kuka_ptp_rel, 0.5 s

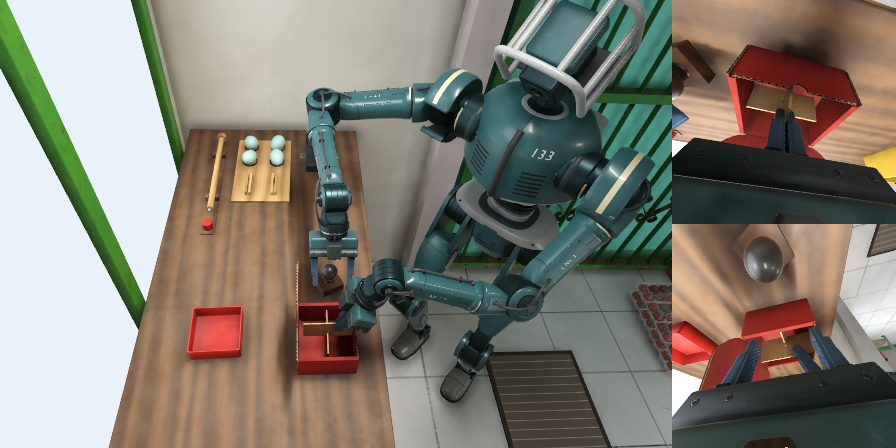R joints 80 51 -89 104 78 -60 8, 513 -167 948, 29 30 -91, -72 69 -1, 70. L joints 52 -6 -47 66 33 -81 4, 571 -86 908, 31 -30 -90, 68 73 -1, 2. Torso joints 429. Base. Camera 1012 258 1878, -51 -43 -74, -69 72 5

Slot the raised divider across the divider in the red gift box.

L: PTP_REL {A1 -0.54, A2 0.01, A3 -0.23, A4 -0.61, A5 -0.24, A6 0.99, A7 -0.27}
L: GRIP(0.0)
